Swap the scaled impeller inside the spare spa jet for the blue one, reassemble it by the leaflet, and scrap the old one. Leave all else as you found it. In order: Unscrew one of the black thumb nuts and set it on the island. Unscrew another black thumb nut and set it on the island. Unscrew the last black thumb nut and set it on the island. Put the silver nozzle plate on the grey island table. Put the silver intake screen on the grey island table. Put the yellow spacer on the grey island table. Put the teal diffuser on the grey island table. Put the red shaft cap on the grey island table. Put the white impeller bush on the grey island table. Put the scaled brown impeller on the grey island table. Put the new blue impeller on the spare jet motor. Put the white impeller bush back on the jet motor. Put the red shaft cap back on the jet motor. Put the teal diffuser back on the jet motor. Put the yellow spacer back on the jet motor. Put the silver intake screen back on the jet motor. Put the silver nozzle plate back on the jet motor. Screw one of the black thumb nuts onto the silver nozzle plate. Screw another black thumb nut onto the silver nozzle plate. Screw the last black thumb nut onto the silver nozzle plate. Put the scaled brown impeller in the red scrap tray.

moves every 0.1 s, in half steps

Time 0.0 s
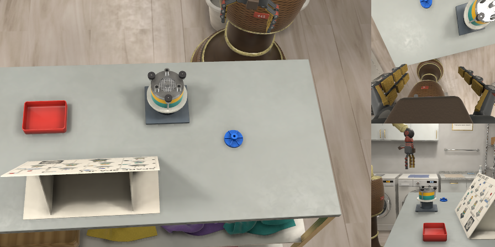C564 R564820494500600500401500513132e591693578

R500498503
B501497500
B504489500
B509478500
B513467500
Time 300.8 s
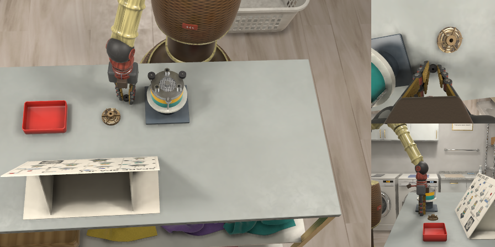C564 R468879459500600500400500503022e496728520

R500488503
R503474503
R502450501
R502426501
R508406499
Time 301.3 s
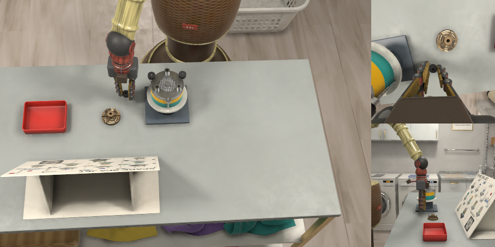C564 R468870459500600499400500503022e498722524

R517394493
R526390488503496500500
R532392485503490500500
R543398479501484498500
R556406472501482498500
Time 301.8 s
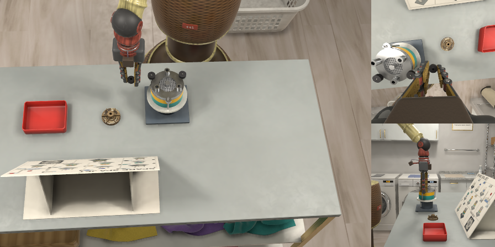C564 R475842455499600499400499496022e507709534

R571424464501482498500
R584448456501484498500
R590474451500484500500
R592494453500482500500
R578514462500482497500
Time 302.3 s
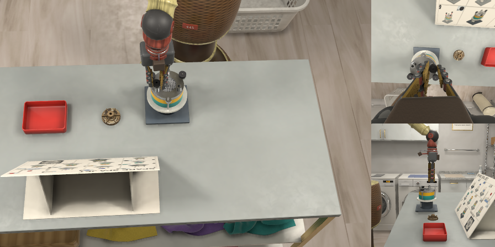C564 R497831444499600500402499480022e517707532

R552530474500484497500
R527536487498484499500
R508530497498482499500
R500516503498486499500
R498506506498494499500
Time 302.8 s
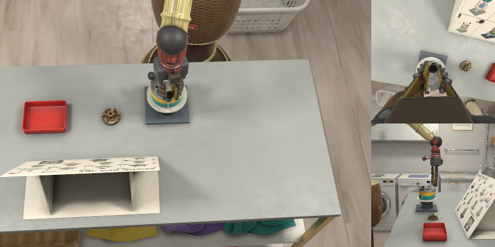C564 R505839440500600501406500466022e519711527

hold
R499496502
hold
hold
hold
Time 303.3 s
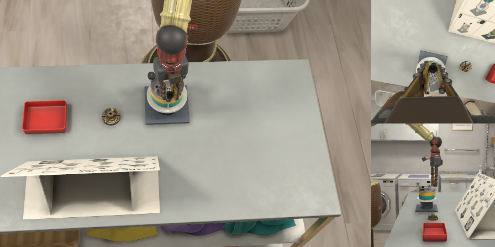C564 R505839440500600500406500465022e519711527

R497498503
hold
R497496503
R497496503
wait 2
R499498502
R496500502
R496504502
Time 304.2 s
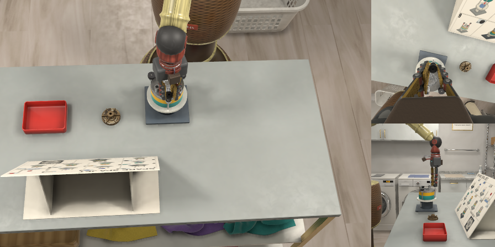C564 R504839440500600500406500465022e519711527

R499506502
R500508503
R500508503
R499508504
R499508502
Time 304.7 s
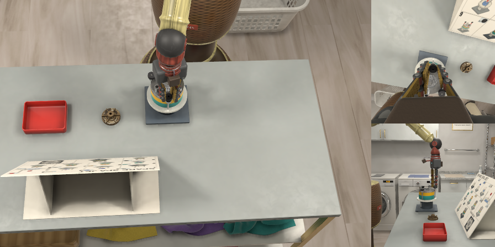C564 R504842440500600500406500465022e519713525

R499508502
hold
hold
hold
R499504502500510500500
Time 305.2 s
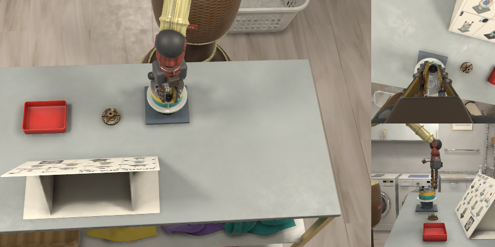C564 R504843439500600500406500465022e518713525

R499504502500550500500
R500504503500590500500
R500504503500610500500
R500504503500614500500
R500504503500614500500
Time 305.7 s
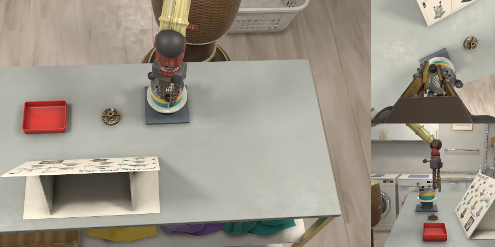C564 R504843440500600500409500541022e518713525

R500504503500616500500
R500504503500616500500
R500504503500614500500
R500504503500614500500
R500504503500616500500
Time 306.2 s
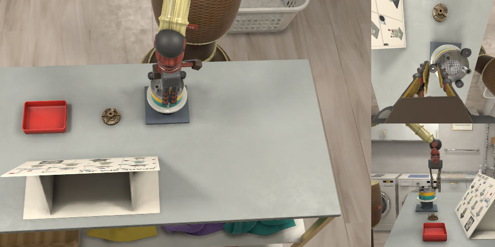C564 R504843440500600500492500600022e518713525

R500504503500616500500
R499504502500616500500
R499504502500614500500
R500504500500614500500
R500504500500616500500
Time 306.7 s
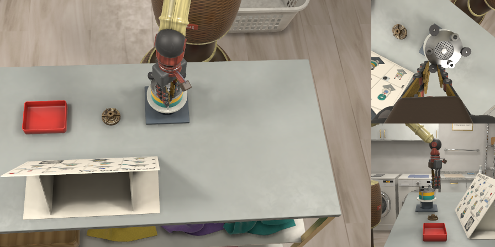C564 R504843440500600500584500554022e518713525

R499504502500608500500
R499504502500568500500
hold
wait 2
R499502502500500500510
R499500502
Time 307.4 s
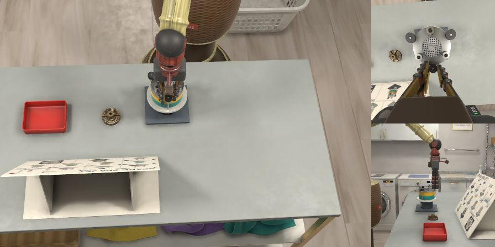C564 R504843440500600500600500506022e518713525

R499498502
R499496502500490500500
R499496502500448500500
R499496502500406500500
R500496503500386500500
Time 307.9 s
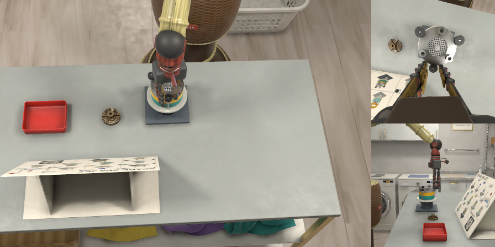C564 R504843439500600500591500542032e518713525

R499494504500382500500
R499496504498380499500
R499496502498380499500
R499498502500382500500
R499498502500382500500
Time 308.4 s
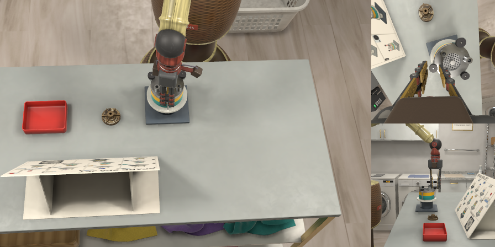C564 R504843439500600500502500600032e519713525

R500498503500382500500
R497496503500382500500
R497496503500382500500
R497496503500380500500
R500496503500380500500
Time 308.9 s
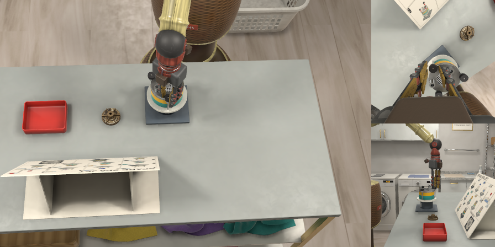C564 R504843440500600500411500546032e519713525

R500498503500382500500
R499498502500382500500
R499498502500382500500
R499496502500382500500
R499496504500382500500
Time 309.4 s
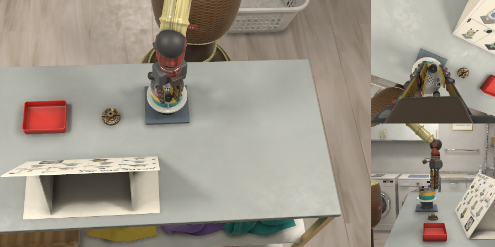C564 R504843439500600500420500440032e519713525

R499496504498380499500
R499496502498380499500
R499498502500382500500
R499498502500382500500
R499498502500382500500
